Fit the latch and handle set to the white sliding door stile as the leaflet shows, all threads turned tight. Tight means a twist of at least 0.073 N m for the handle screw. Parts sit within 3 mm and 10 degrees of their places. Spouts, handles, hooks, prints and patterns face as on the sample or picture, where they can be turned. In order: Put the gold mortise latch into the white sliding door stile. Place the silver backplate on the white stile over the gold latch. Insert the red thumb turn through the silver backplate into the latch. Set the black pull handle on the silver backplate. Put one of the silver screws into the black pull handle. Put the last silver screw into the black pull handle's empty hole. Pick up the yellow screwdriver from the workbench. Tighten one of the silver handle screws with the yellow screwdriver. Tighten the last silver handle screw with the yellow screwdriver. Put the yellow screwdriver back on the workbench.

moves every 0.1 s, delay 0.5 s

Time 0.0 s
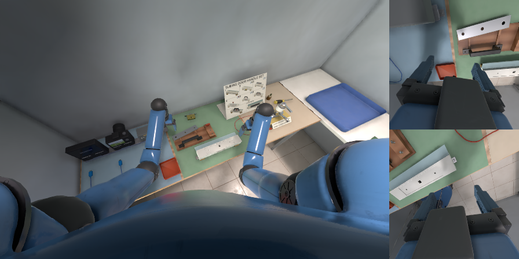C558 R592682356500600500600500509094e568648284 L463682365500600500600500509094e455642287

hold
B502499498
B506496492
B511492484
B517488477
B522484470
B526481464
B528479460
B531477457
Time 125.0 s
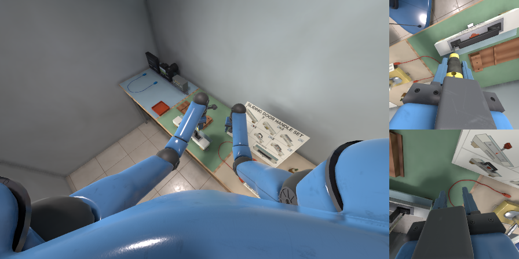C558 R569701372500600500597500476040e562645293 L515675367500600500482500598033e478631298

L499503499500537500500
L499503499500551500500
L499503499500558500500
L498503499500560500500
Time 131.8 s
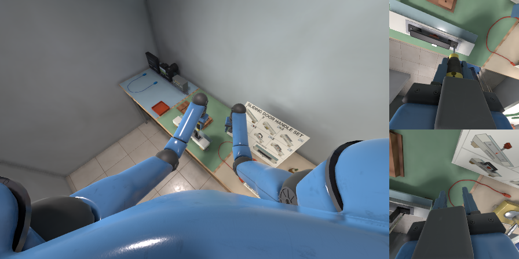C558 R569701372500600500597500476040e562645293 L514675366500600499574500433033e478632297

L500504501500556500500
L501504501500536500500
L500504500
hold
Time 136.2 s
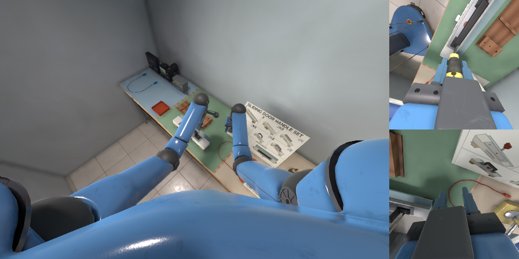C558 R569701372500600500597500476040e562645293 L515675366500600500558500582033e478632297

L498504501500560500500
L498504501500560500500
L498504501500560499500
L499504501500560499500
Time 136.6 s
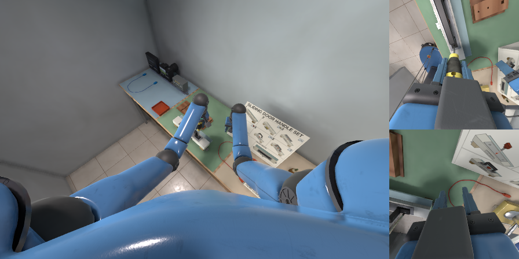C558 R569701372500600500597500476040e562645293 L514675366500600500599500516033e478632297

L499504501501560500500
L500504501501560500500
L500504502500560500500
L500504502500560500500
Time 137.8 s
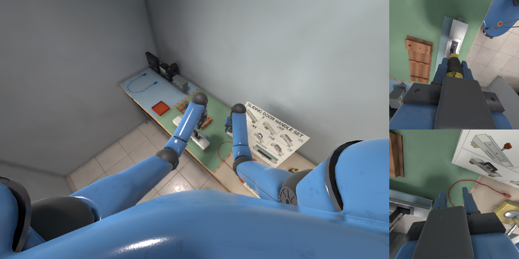C558 R569701372500600500597500476040e562645293 L514675367500600499436499423033e478632298

L500497499500463500500
L500498498500448500500
L499499498500446500500
L499500498500446501500
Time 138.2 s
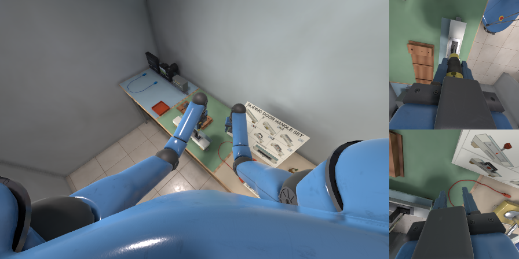C558 R569701372500600500597500476040e562645293 L513675367500600500427500432033e478632297

L500500499500446501500
L501500499500446500500
L501499499500445500500
L501499498500445500500
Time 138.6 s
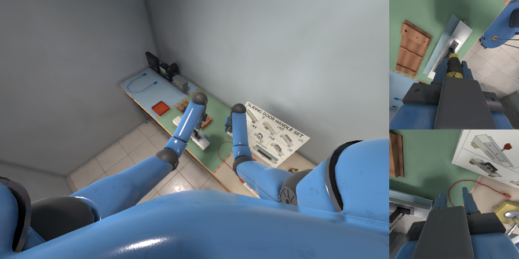C558 R569701372500600500597500476040e562645293 L513674366501600500471500404033e477632297

L501500498500446500500
L501500499500446500500
L501500500500446500500
L501499500500446500500
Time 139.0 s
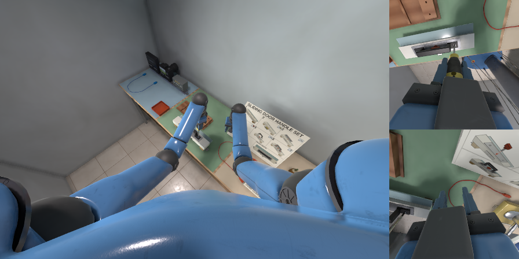C558 R569701372500600500597500476040e562645292 L513674366500600500551500414033e477632296

L501499500500446500500
L501499500500445500500
L501500500500445500500
L501500501500446500500
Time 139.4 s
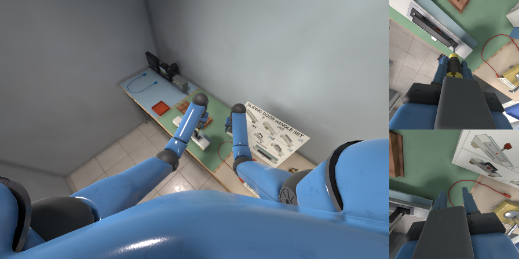C558 R569701372500600500597500476040e562645293 L514674366500600500598500479033e478632296

L501500501500446500500
L501499501500446500500
L500499501500446500500
L500500501500446501500
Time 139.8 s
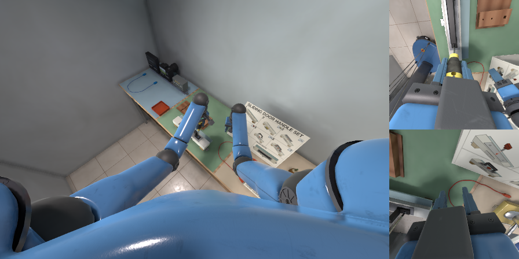C558 R569701372500600500597500476040e562645292 L514674366500600500582500557033e478632297

L500500501500445501500
L499499501501445500500
L499500501501452500500
L500503500500481500500
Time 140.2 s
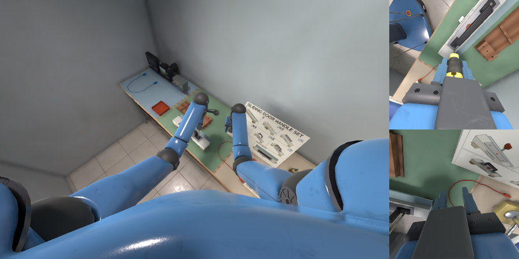C558 R569701372500600500597500476040e562645292 L515674366500600499514500599033e478632297

L500505500500515500500
L500504499500539500500
L500504498500553500500
L500504498500559500500
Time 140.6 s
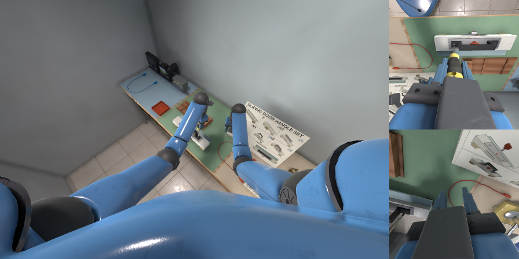C558 R569701372500600500597500476040e562645292 L515674367500600500438500578033e478631297

L499504499500560500500
L499504499500560500500
L499504499500560500500
L499504499500560500500
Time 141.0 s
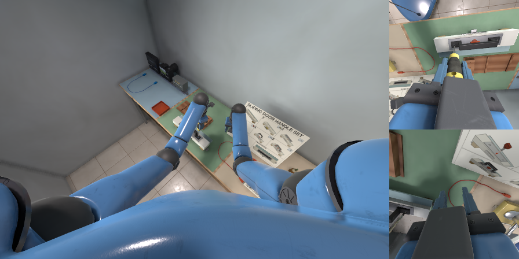C558 R569701372500600500597500476040e562645293 L515675367500600500462500593033e478631298

L498504499500560500500
L498504499501560500500
L498504500500560500500
L498504500500560500500
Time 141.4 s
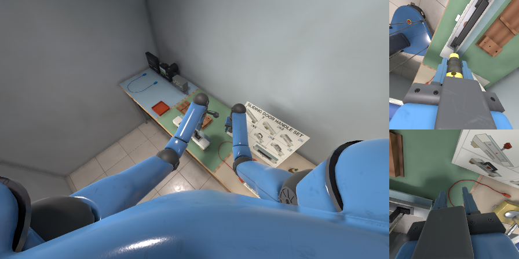C558 R569701372500600500597500476040e562645293 L515675366500600500558500582033e478632297

L498504501500560500500
L498504501500560500500
L498504501500560500500
L499504501500561499500
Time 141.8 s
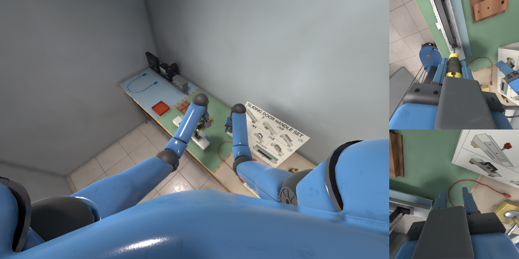C558 R569701372500600500597500476040e562645293 L514675366500600500599500517033e478632297

L499504501500561499500
L500504501501560500500
L500504501500560500500
L500504502500560500500
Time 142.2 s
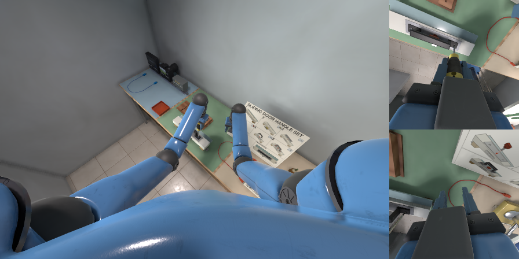C558 R569701372500600500597500476040e562645293 L514675366500600499567500426033e478632297

L500504502500556499500
L500504501500535500500
L500504500500513500500
hold
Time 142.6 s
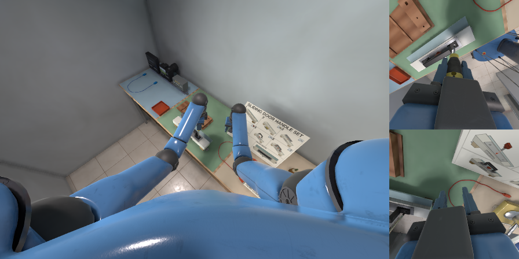C558 R569701372500600500597500476040e562645293 L514675367500600500494500400033e478632297

hold
L500501500500513500500
L500498500500520500500
L500497499500495500500
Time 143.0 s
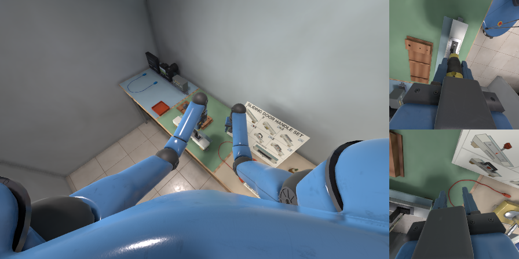C558 R569701372500600500597500476040e562645293 L514675367500600499436499423033e478632298

L499497499500463500500
L499498498500448500500
L500499498500446500500
L500500498500446501500
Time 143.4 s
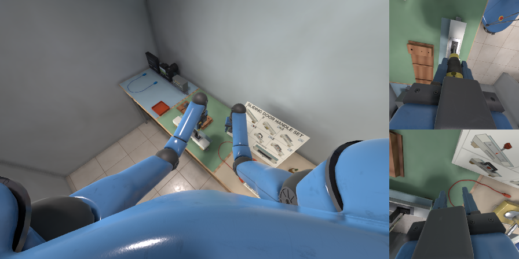C558 R569701372500600500597500476040e562645293 L514675367500600499427500432033e478632298

L500500499500446501500
L501500499500446500500
L501499499500446500500
L501499498500446500500
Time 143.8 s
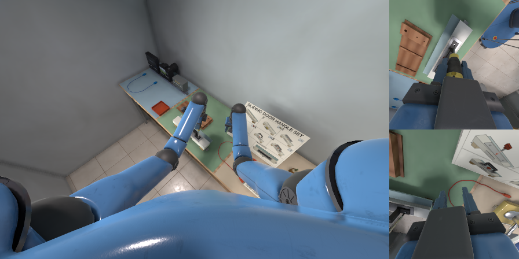C558 R569701372500600500597500476040e562645293 L513674366501600499472500404033e477632297

L501499498500446500500
L501500499500445500500
L501500500500445500500
L501500500500446500500
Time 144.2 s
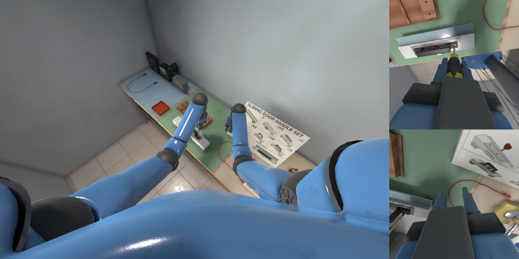C558 R569701372500600500597500476040e562645292 L514675366500600500551500414033e477632297

L501500500500446500500
L501499500500446500500
L501499500500446500500
L501499501500446500500
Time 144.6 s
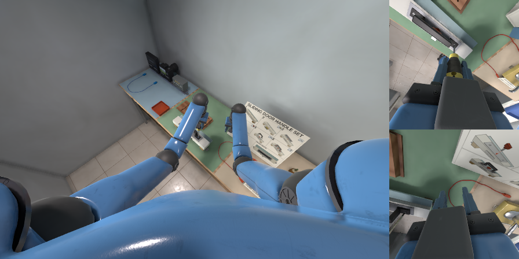C558 R569701372500600500597500476040e562645293 L514674366500600500598500479033e478632296

L501500501500445500500
L501500501500445500500
L500500501500446500500
L500499501500446501500
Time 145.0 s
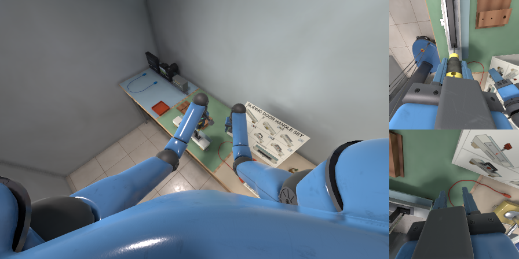C558 R569701372500600500597500476040e562645292 L514674366500600500582500557033e478632296

L499499501500446501500
L499499501500446500500
L499501501500451500500
L500503500500481500500
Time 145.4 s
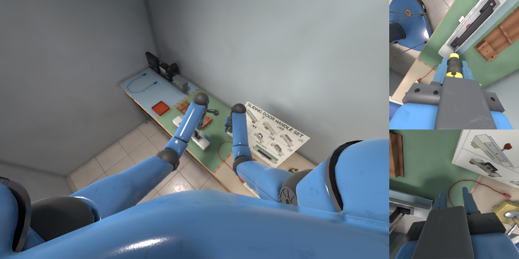C558 R569701372500600500597500476040e562645292 L515675366500600500514500599033e478632297

L500505500500515500500
L500504499500539500500
L500504498501553500500
L500504498501559500500
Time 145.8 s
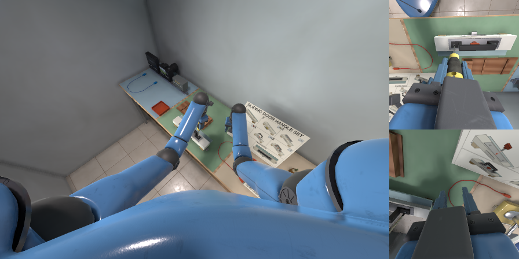C558 R569701372500600500597500476040e562645292 L515674367500600499438500578033e478631298

L500504499500557500500
L499504499500543500500
L499504500500529500500
L499504500500522500500
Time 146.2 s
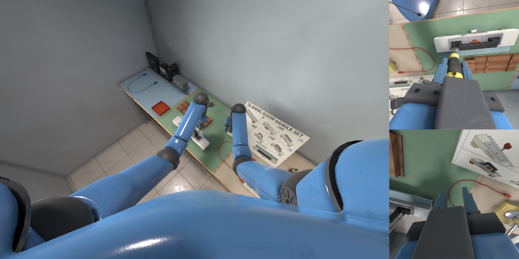C558 R569701372500600500597500476040e562645293 L515675367500600500462500593033e478631298

L499504500500521500500
L499504499500521500500
L499504499500523500500
L499504499500537500500
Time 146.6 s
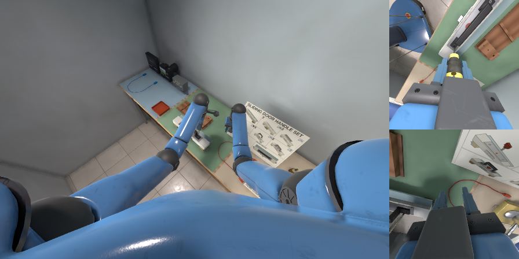C558 R569701372500600500597500476040e562645293 L515675366500600500533500595033e478632297

L499504499500549500500
L499504500500542500500
L499504500500529500500
L499504500500523500500
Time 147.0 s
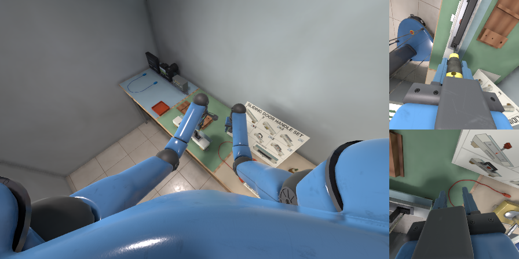C558 R569701372500600500597500476040e562645293 L515675366500600500560500580033e478632297

L499504500500521500500
L499504500500521500500
L499504500501521500500
L500500501500500500500
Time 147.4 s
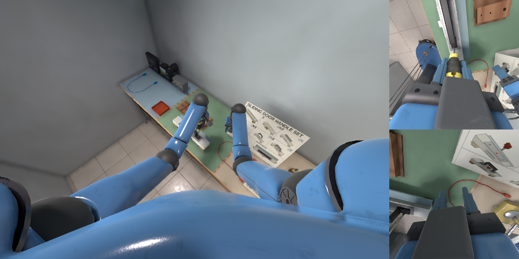C558 R569701372500600500597500476040e562645293 L514675366500600500595500530033e478632297

hold
hold
L500500500
hold
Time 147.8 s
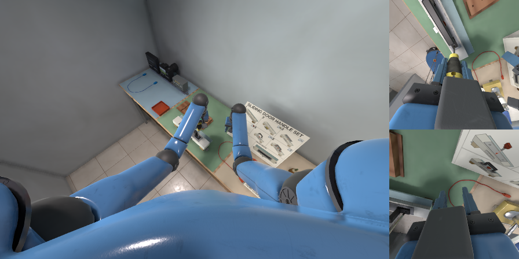C558 R569701372500600500597500476040e562645293 L514675366500600500600500504033e478632297

hold
L500501500501511500500
L499503500501528500500
L499504500501539500500
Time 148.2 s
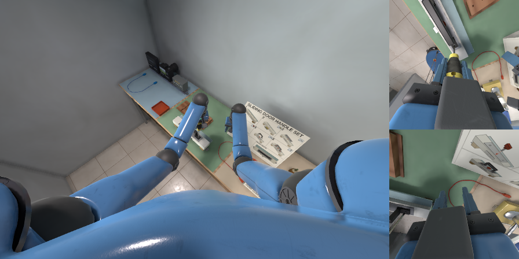C558 R569701372500600500597500476040e562645292 L514675366500600499600500508033e478632297

L498504500501542500500
L499504500500532500500
L499504501500515500500
hold
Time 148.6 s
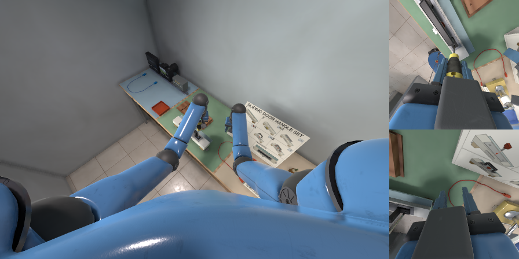C558 R569701372500600500597500476040e562645293 L514675366500600500599500489033e478632297

hold
L500504500501505500500
L499504500501523500500
L499504501500542500500
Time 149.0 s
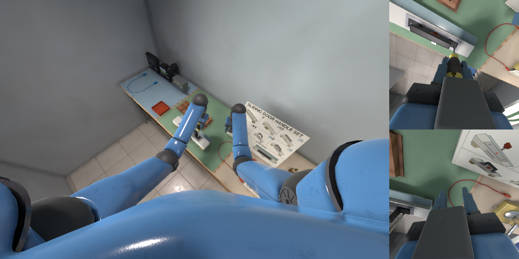C558 R569701372500600500597500476040e562645293 L514675366500600500586500449033e478633297

L499504502500551500500
L499504501500549500500
L500504501500532500500
L500504500
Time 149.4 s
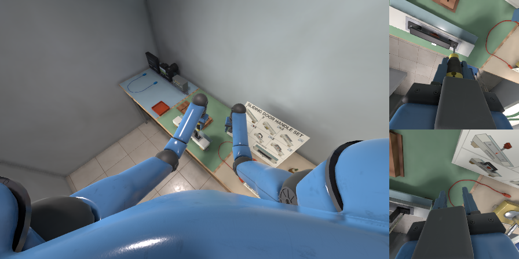C558 R569701372500600500597500476040e562645293 L514675366500600500582500443033e477633297

hold
hold
L500498500500503500500
L499493498501503499500
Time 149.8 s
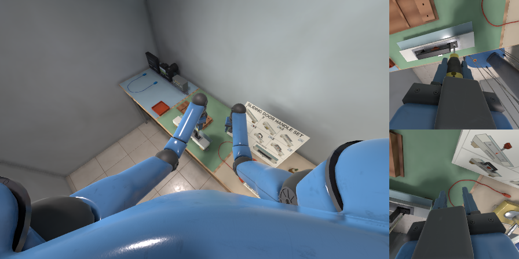C558 R569701372500600500597500476040e562645293 L513675366500600500530499405033e477632297

L497490492503502495500
R499499498500501500500 L495488484505502490500
R494496493500504502500 L498490475507501485500
R487496487500509505500 L502502469509499482500
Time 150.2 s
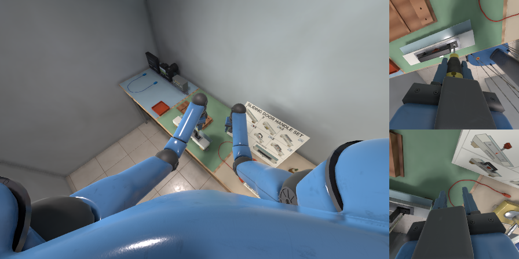C558 R569701372500600500597500476040e562645293 L513675366500600500526500403033e477632297

R474494479498519511500 L513509470511499480500
R462492471496529516500 L522515472512500477500
R455491465493535518500 L525526476513500474500
R452489461490536520500 L523536480514500471500
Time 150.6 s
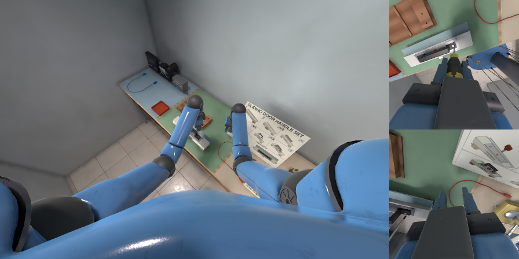C558 R569701371500600499597500474040e562645292 L512672361511599505524503403033e473637291

R454488463488533519500 L517541484515499470500
R461490469488528516500 L510542489514499471500
R474494479491519511500 L504534494511499479500
R486497489495510507500 L501523498507498487500
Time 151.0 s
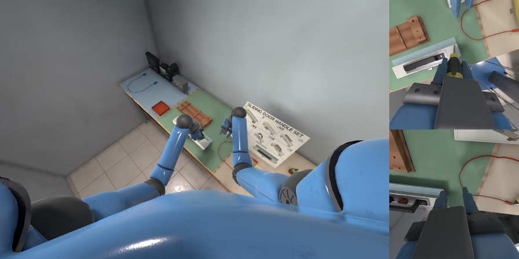C558 R556698362481598499581515444040e561648285 L519677349542588522527511404033e463648271

R494499497 L501512501503498494500
R499500500499501501500
hold
hold
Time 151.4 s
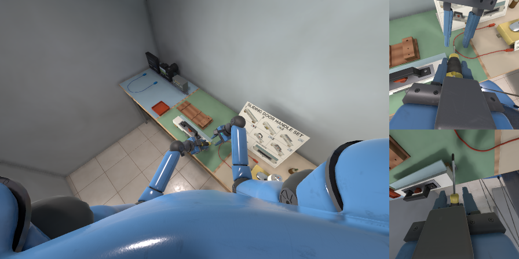C558 R538693348457590498543519412040e559651271 L525694343573557537534517407033e453653250

hold
hold
R497506500
R493513500 L500500500
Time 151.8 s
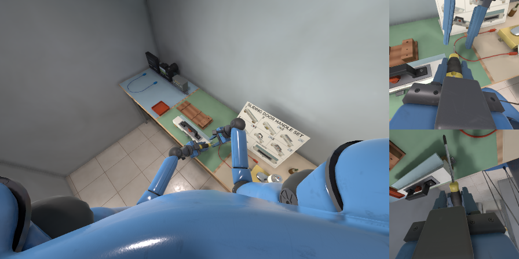C558 R535693345453588498537518409040e559652267 L525698343577550541537518409033e451653246

R491517499
R490518499
R491516499
R493513499
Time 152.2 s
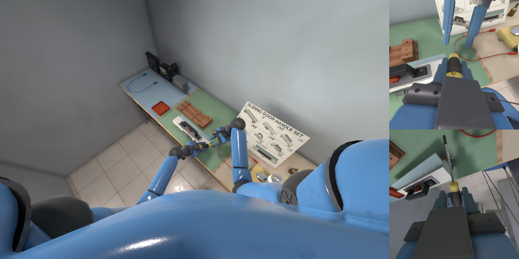C558 R535693346453588498537518409040e559652268 L526698343577550541537518409033e451653246

R496507500
R499502500
hold
hold
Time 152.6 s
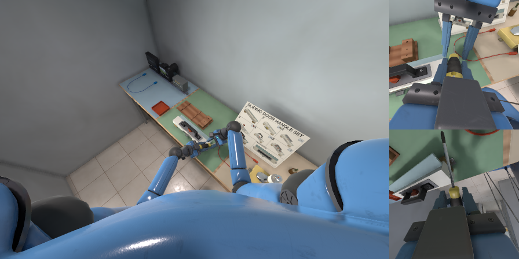C558 R531701345453588498537518409040e559652267 L526698343577550541537518409033e451653246

hold
R500500500501500500477
hold
R500500500500500500500
hold
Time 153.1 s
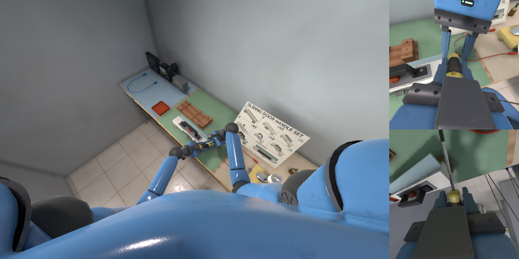C558 R530703345453588498537518409040e558652267 L525698343577550541537518409033e451653246

hold
hold
hold
hold
L500500499500500500514
